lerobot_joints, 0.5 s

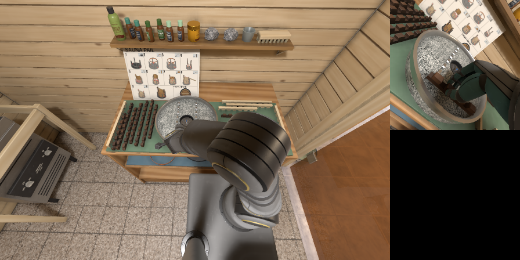R joints -78 15 -25 135 -78 27 124, 348 240 101, 7 -2 -100, 100 0 7, 8, tips 12 28 104, 20 49 106, 5 49 105. Torso joints 522. Base. Head 2 58. Camera 8 162 719, 53 2 -85, 3 -100 0
{"j1.pos": -77.9, "j2.pos": 14.9, "j3.pos": -25.2, "j4.pos": 135.0, "j5.pos": -77.5, "j6.pos": 27.1, "j7.pos": 124.4, "grip.pos": 10, "thumb_x.pos": 12.2, "thumb_y.pos": 28.4, "thumb_z.pos": 104.2, "index_x.pos": 20.0, "index_y.pos": 48.7, "index_z.pos": 105.7, "middle_x.pos": 5.1, "middle_y.pos": 49.1, "middle_z.pos": 105.1, "t1.pos": 522.1, "forward.pos": 0.0, "left.pos": 0.0, "turn_left.pos": 0.0, "pan.pos": 1.8, "tilt.pos": 58.3}

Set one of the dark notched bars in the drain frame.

{"j1.pos": -77.8, "j2.pos": 15.1, "j3.pos": -26.0, "j4.pos": 136.2, "j5.pos": -81.1, "j6.pos": 24.9, "j7.pos": 129.3, "grip.pos": 0, "thumb_x.pos": 14.0, "thumb_y.pos": 44.0, "thumb_z.pos": 99.1, "index_x.pos": 18.3, "index_y.pos": 40.0, "index_z.pos": 102.7, "middle_x.pos": 5.2, "middle_y.pos": 41.2, "middle_z.pos": 102.2, "t1.pos": 522.1, "forward.pos": 0.1, "left.pos": -0.1, "turn_left.pos": 0.0, "pan.pos": 1.8, "tilt.pos": 58.3}
